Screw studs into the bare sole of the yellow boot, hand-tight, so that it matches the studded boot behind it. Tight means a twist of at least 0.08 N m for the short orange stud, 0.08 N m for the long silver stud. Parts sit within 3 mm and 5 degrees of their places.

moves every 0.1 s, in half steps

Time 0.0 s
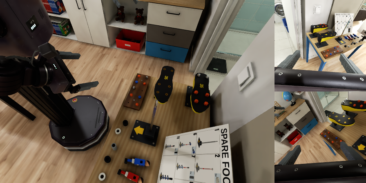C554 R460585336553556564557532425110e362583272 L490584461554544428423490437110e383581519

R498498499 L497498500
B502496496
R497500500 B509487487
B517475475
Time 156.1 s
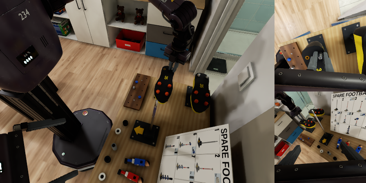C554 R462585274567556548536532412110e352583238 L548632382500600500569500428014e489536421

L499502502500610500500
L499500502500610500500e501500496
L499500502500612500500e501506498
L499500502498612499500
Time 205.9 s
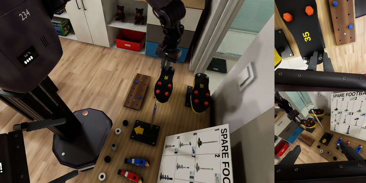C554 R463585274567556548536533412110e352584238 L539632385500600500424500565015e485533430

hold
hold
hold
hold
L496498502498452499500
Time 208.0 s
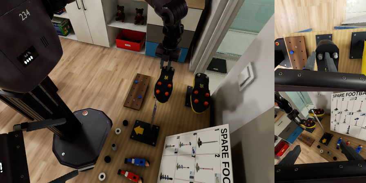C554 R463585274567556548536533412110e352584238 L539632385500600500594500465024e486541433

L499500502499388502500
L499498502500388500500e502496494
L496500502500386500500
L497498500500386500500e501502498
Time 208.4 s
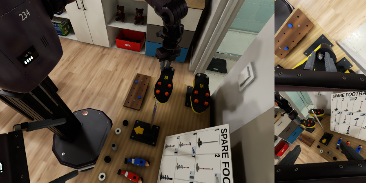C554 R463585274567556548536532412110e352584238 L539632385500600500587500549024e486541433

L498500503500386500500e501504498
L499498502500388500500e502496494
L497498500499396502485
L498498499498436499500
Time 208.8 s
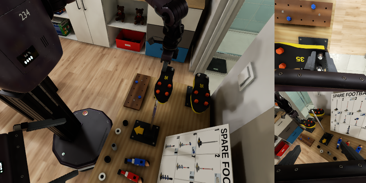C554 R463585274567556548536533412110e352584238 L539632385500600500526500597024e486541433

L498500503500478500500
L499498502500496500500
hold
hold
L499498502500508500494
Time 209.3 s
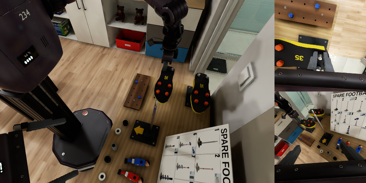C554 R463585274567556548536532412110e352584238 L538632386500600500522500598015e486542433

L499498502500548500500e501486491
L499498502500592500500
L499498502501610498500
L499498502500612497500e501478488
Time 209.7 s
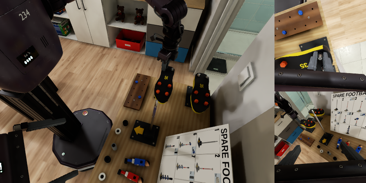C554 R463585274567556548536533412110e352584238 L539632386500600500572500569014e486539432

L499498502500612500500
L497498500500612500500
L497498500500612500500e500492493
L497498500500612500500
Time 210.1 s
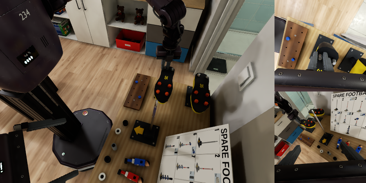C554 R463585274567556548536533412110e352584238 L539632386500600500600500490014e486535430

L497498500498614499500e501502498
L497498500498612499500
L497498500500612500500e502504497
L497498500500612500500
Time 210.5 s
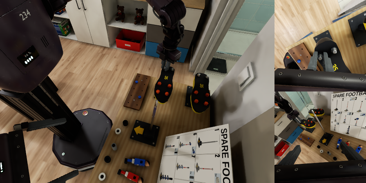C554 R463585274567556548536532412110e352584238 L539632386500600500556500417014e486535430

L497498500498612499500e501500498
L496498502500612500500e502508501
L496498502500612500500
L496498502500612500500e501502498
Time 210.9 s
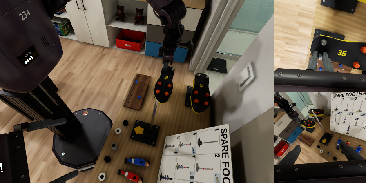C554 R463585274567556548536532412110e351584238 L539632385500600500474500404014e485534430

L496498502500612500500
L496498502500612500500e501504498
L496498502500612500500
L496498502500612500500e501498496
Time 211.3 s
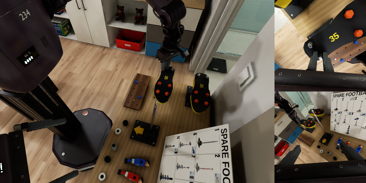C554 R463585274567556548536533412110e351584238 L539632385500600500409500458014e486534430

L498498503500614500500e501504498
L498498503500614500500
L498498503500612500500
L498498503500604500510
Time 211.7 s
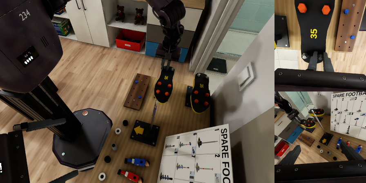C554 R463585274567556548536533412110e352584238 L539633385500600500409500542014e485533429

L498498503500564500500
L498498503500522500500
hold
hold
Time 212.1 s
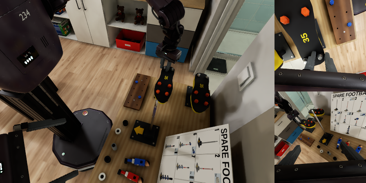C554 R463585274567556548536533412110e352584238 L538632386500600500425500567024e485531429

hold
L500498500
hold
hold
hold
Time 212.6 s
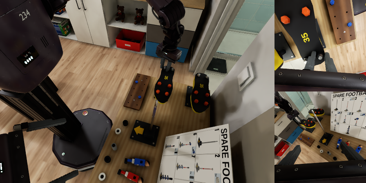C554 R463585274567556548536533412110e352584238 L539632385500600500425500566024e485531428

L496498502498452499500
L496498502498402499500
L498498503500388500500
L500498503500388500500
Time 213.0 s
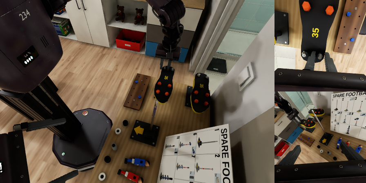C554 R463585274567556548536532412110e352584238 L538632386500600499401500514024e485535431

L500500500500388500500
L497500500500386500500
L497498500500386500500
L499498502500388500500
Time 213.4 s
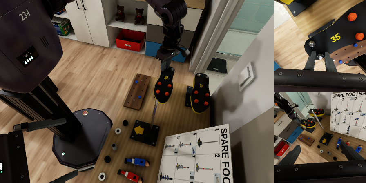C554 R463585274567556548536533412110e352584238 L539632385500600500426500433024e486540433

L499500502500388500500e502504497
L496500502500388500500
L497498500500388500500e501496496
L496500502500386500500
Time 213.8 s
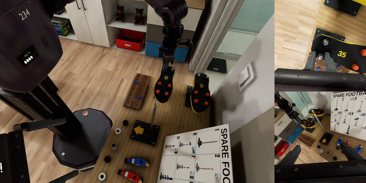C554 R463585274567556548536533412110e352584238 L539632386500600500503500400024e486541433

L497496500498386499500e502496494
L499498502498388499500
L499498502500388500500e502496494
L498500503499386502500
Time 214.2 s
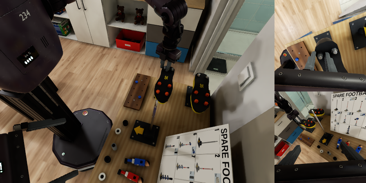C554 R463585274567556548536532412110e352584238 L539632386500600500579500439024e486541433

L498498499500388500500e503498492
L497500500500386500500
L497498500500386500500e502504497
L498500503499386502500e502496494
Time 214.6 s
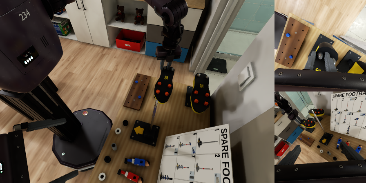C554 R463585274567556548536532412110e352584238 L538632385500600500598500521024e486541433

L499498502498388499500e502494494
L497498500500388500500e501504498
L499498502500388500500e502506497
L499500502500396500484e502498494
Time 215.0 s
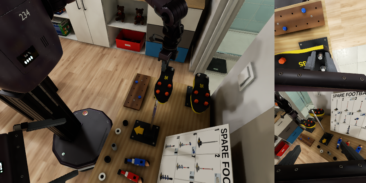C554 R463585274567556548536533412110e352584238 L539632386500600500547500588024e486541433

L497500500500436500500
L497498500500478500500
hold
hold
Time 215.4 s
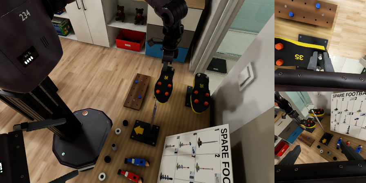C554 R463585274567556548536533412110e352584238 L539632385500600500519500598015e486541433

hold
L499498502498508499500
L499498502500546500500
L499498502500586500500e501486491
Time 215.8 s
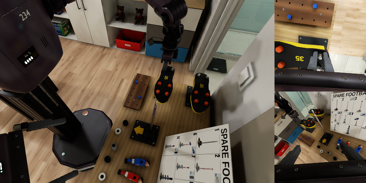C554 R463585274567556548536532412110e352584238 L539632385500600500535500594014e486540433

L499498502500602500500
L499498502500604500500e501480488
L499498502500606500500
L497498500501606498500
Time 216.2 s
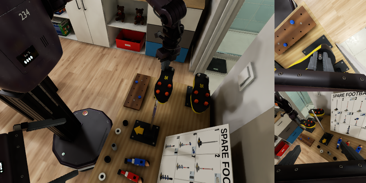C554 R463585274567556548536532412110e352583238 L539632386500600500592500540014e486536431

L497498500501606498500
L497498500500606500500e501494491
L497498500500606500500e502504497
L497498500500606500500e503510500
